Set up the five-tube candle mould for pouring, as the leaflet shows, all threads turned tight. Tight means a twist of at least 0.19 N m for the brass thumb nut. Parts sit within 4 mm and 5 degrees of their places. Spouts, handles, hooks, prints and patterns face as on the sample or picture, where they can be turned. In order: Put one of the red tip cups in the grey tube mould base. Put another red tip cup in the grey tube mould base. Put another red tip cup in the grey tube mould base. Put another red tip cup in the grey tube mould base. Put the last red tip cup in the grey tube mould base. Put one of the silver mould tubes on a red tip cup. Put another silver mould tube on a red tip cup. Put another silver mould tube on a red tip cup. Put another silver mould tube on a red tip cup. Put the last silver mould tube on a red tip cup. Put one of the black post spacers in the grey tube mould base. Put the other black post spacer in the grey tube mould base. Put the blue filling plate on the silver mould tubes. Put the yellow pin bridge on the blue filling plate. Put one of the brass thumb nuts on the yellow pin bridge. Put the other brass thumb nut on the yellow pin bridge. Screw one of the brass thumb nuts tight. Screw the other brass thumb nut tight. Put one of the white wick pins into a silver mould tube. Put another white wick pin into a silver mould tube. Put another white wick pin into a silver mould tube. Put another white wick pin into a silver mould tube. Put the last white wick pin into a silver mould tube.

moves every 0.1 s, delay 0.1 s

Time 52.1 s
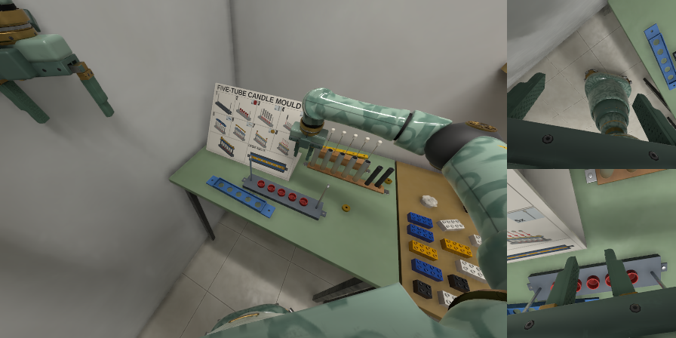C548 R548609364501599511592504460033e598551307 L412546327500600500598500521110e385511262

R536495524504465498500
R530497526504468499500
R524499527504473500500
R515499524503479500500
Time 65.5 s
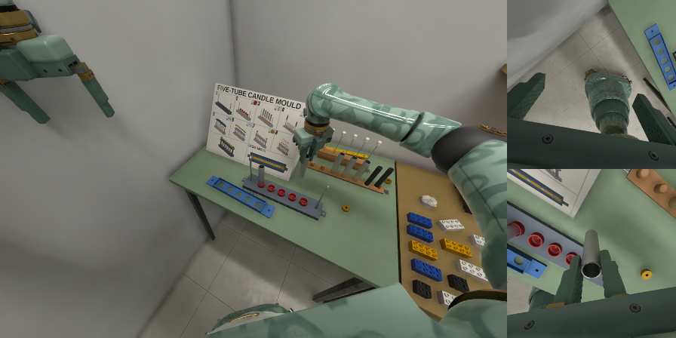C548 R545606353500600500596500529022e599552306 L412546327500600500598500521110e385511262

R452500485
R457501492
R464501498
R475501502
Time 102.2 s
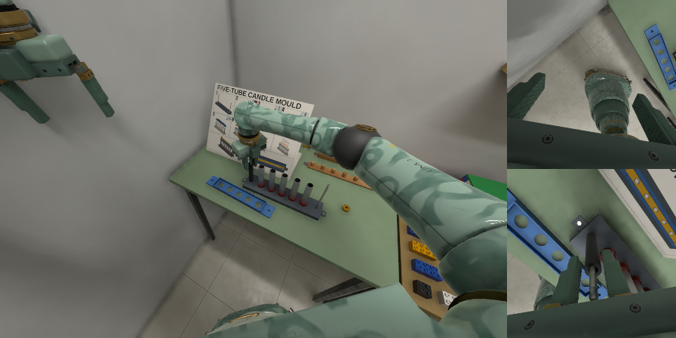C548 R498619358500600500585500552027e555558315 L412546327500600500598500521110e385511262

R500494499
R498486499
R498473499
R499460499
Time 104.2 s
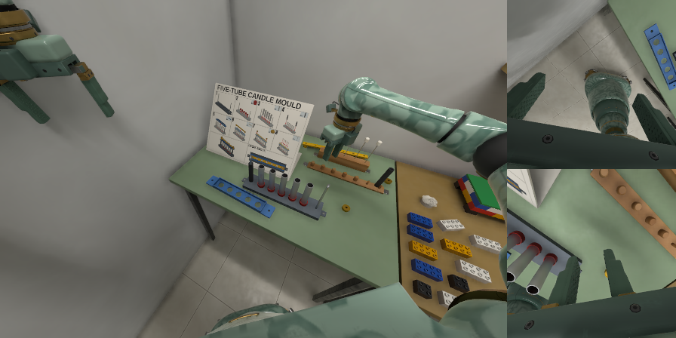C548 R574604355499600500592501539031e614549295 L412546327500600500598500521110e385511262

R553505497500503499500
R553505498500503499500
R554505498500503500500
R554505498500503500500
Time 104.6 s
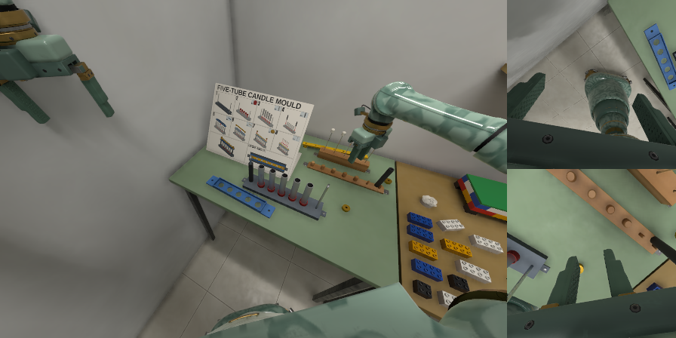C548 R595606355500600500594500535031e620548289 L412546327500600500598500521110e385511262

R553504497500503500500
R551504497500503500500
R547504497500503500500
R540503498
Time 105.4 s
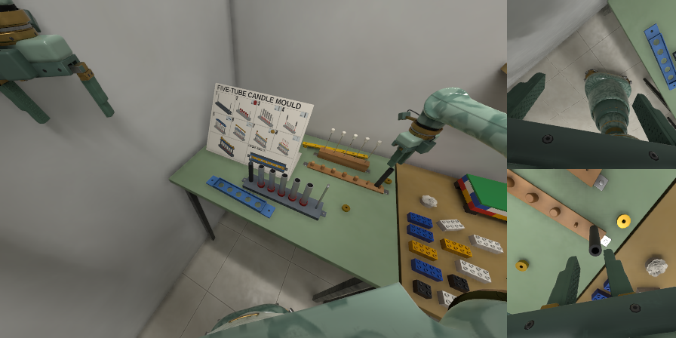C548 R629609353500600500596500529031e625548281 L412546327500600500598500521110e385511262

hold
hold
R500499499
R500501499
R500508499
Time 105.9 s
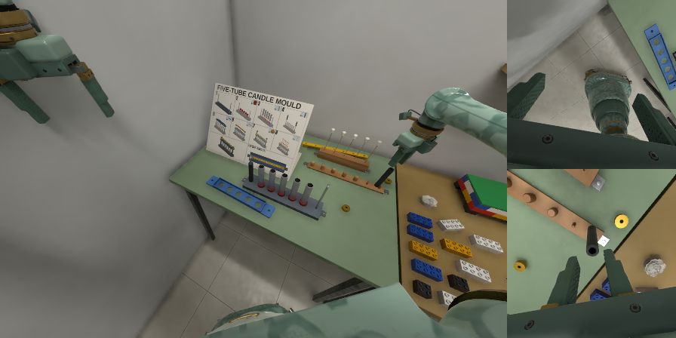C548 R629609353500600500596500529031e625548281 L412546327500600500598500521110e385511262

R500516500
R500522500
R500524500
R500519499
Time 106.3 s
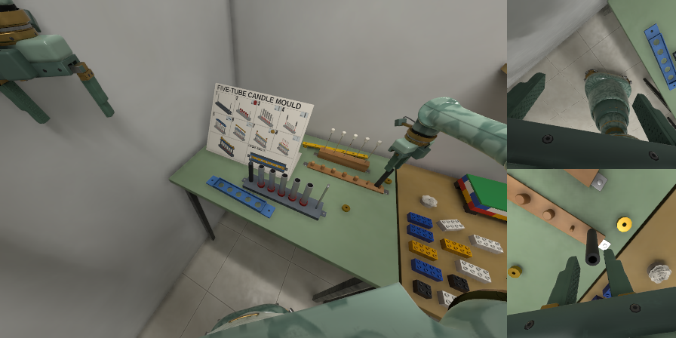C548 R629617353500600500596500529031e625550282 L412546327500600500598500521110e385511262

R500512499
R500506499
hold
hold
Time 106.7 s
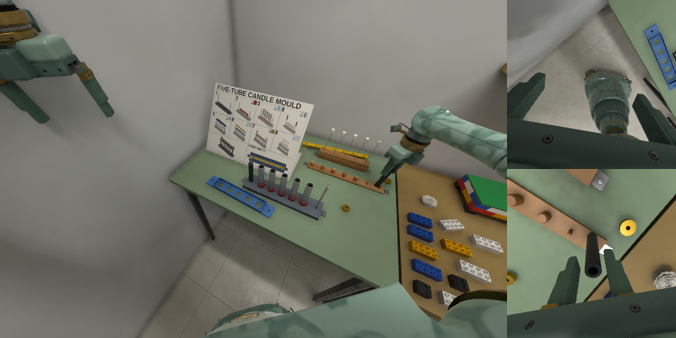C548 R629622353500600500596500529031e624552283 L412546327500600500598500521110e385511262

R500499500500500500482
hold
hold
hold
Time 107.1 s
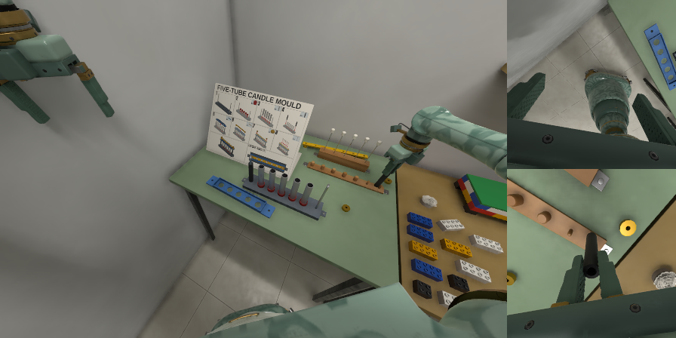C548 R629622353500600500596500529017e624552283 L412546327500600500598500521110e385511262

R500497499
R500489499
R499479499
R494468498
R486461495
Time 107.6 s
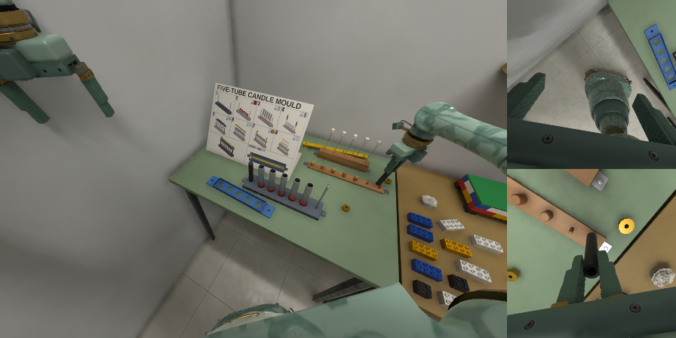C548 R629617353500600500596500529017e625551282 L412546327500600500598500521110e385511262

R472464490
R460471485
R455475483
R454476483
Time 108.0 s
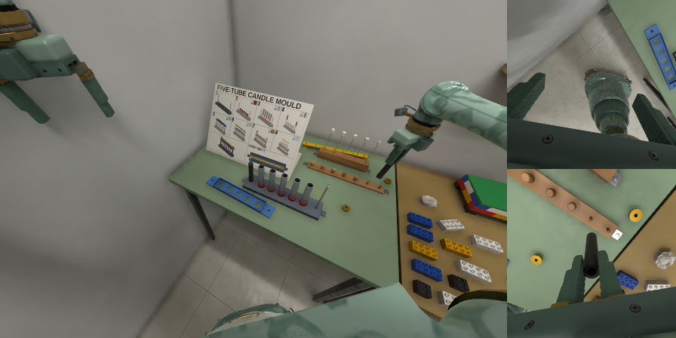C548 R618603349501600500596499529017e628546278 L412546327500600500598500521110e385511262

R454476483500500501500
R454475483
R454475483
R453475483
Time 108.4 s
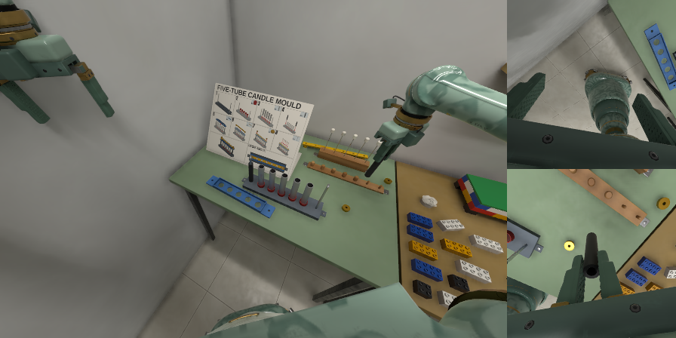C548 R598592342500600501596500529017e629543277 L412546327500600500598500521110e385511262

R453476484
R453477484500500500500
R452479483
R453482483
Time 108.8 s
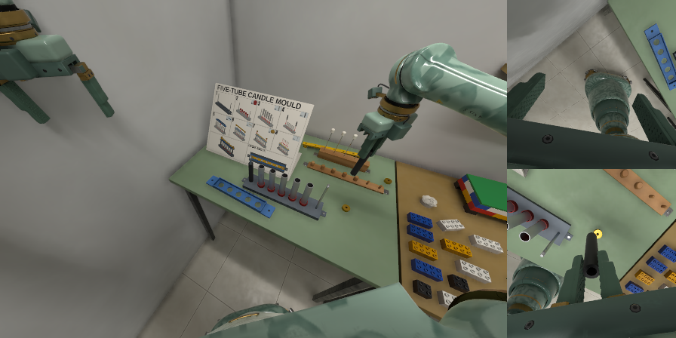C548 R579582335500600501596500528017e626541282 L412546327500600500598500521110e385511262

R458488485
R466493488
R476497491
R484499494
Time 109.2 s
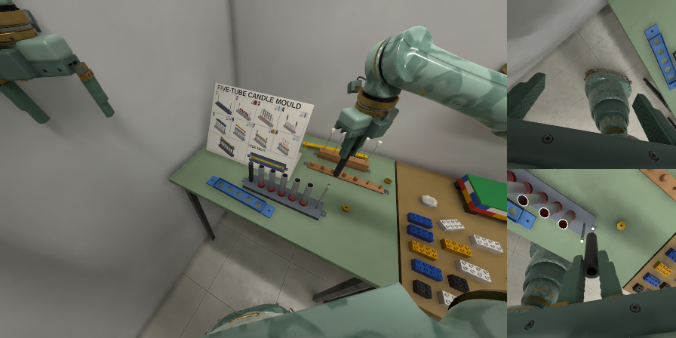C548 R561577329500600500596500528017e620538290 L412546327500600500598500521110e385511262

R492500496
hold
hold
R501501499
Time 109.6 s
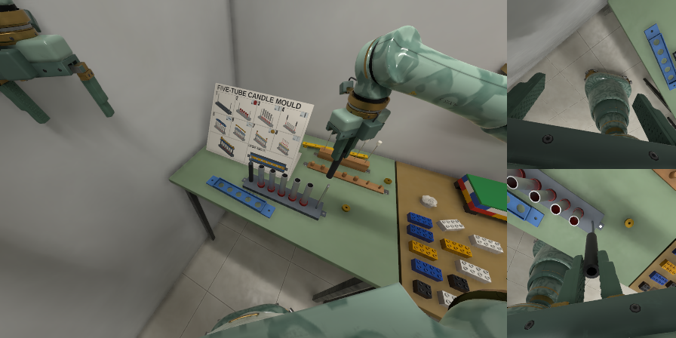C548 R557576327500600500596500529017e618538292 L412546327500600500598500521110e385511262

R502506496
R503512493499500500500
R503515493
R501514495499500500500
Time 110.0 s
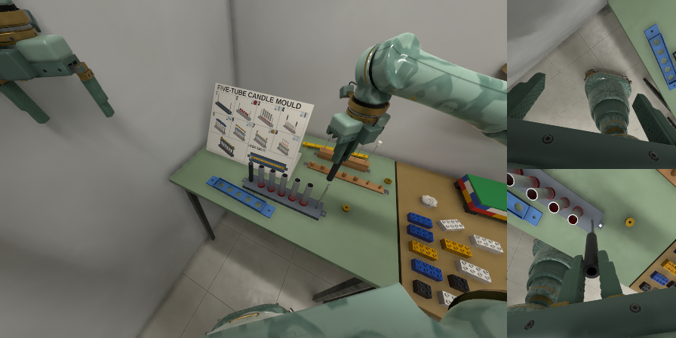C548 R558579326500600499596500528017e619539291 L412546327500600500598500521110e385511262

R501515498
R500518499
R500528499
R500536499
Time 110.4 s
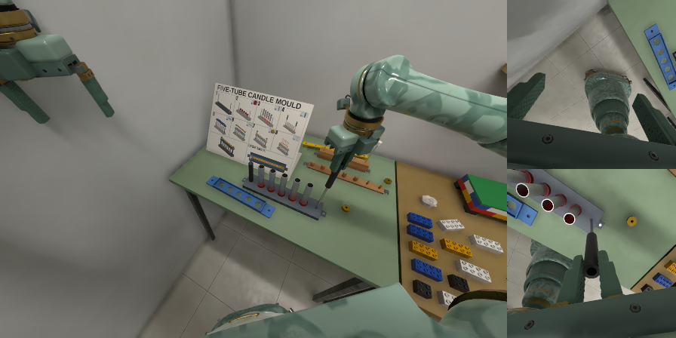C548 R558586325500600499596500528017e620542290 L412546327500600500598500521110e385511262

R500542499
R499543498
R499541498
R499537498
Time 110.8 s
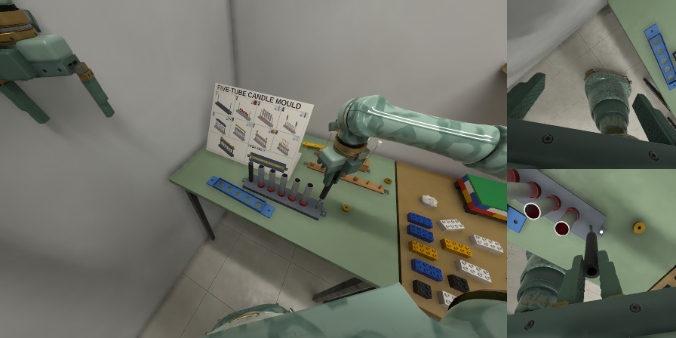C548 R558605325500600499596500528017e620552288 L412546327500600500598500521110e385511262

R498529497
R498521497
R498515497
R498511497
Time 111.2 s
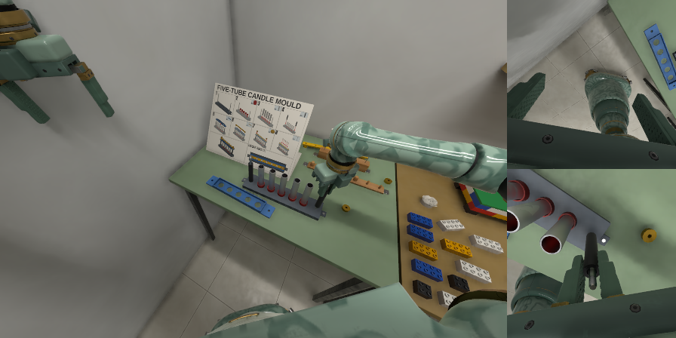C548 R558616325500600499596500528017e619555288 L412546327500600500598500521110e385511262

R498506497
hold
hold
R500499499500500500500
hold
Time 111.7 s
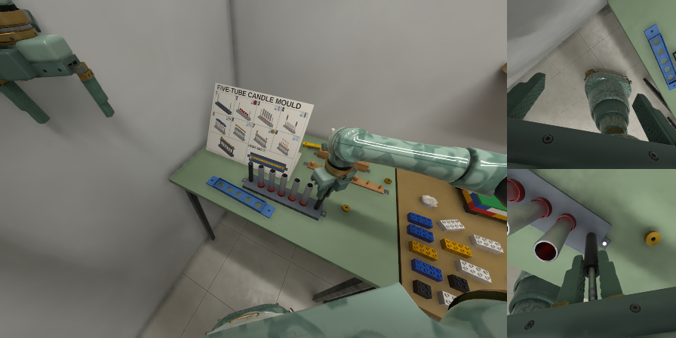C548 R558619325500600499596500528017e619556288 L412546327500600500598500521110e385511262

hold
hold
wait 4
R500499499500500500510 L500499498
R500500499500500500509 L501499491
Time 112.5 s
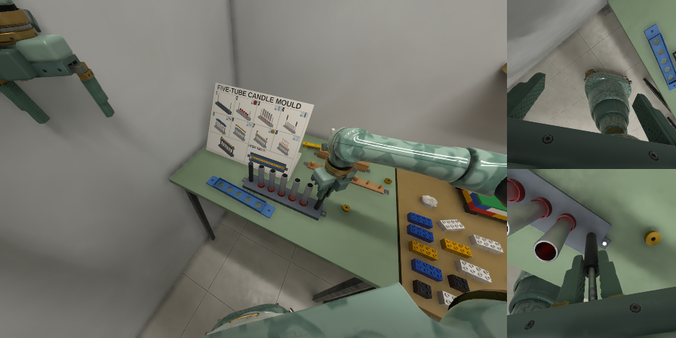C548 R558619325500600499596500528017e619556288 L412546327500600500598500521110e385511262

R500498500 L502498482
R499491499 L503497469
R498481498 L504496458
R499467498 L504497452
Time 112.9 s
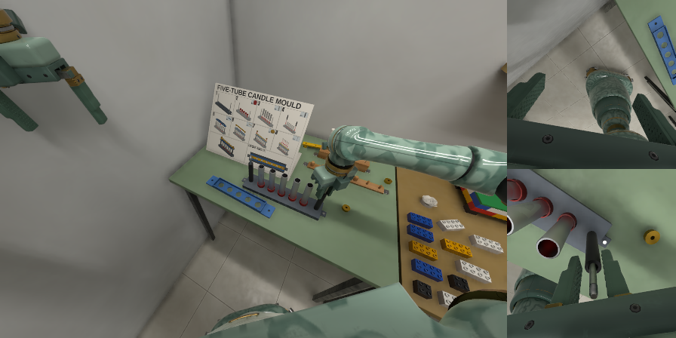C548 R558617325500600499596500528026e619556288 L413545317499600501598500521110e381510257

R498457499 L505499451
R493453501499499500500 L505500456
R484457502499497500540 L504501464
R469478503500493500540 L502501475
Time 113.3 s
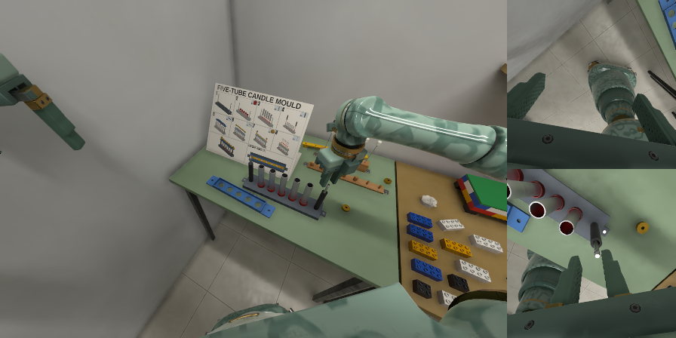C548 R555597325500600499595501530031e618548292 L415546296499600501598500521110e373510240

R455500504500489500540 L501501484e497496486
R449513504500488500516 L500500492e500494491
R449517504500488500500
R449518504501489500500
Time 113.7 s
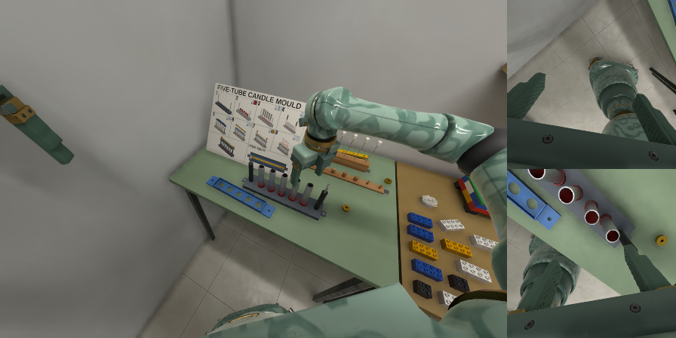C548 R537599327500600499590500544078e607550301 L415546292500600500598500521110e372509236

R449518504501489500500
R449518503501488501500 L500500499
R449519503500488501500e453520512
R450519504500488501500e452520508
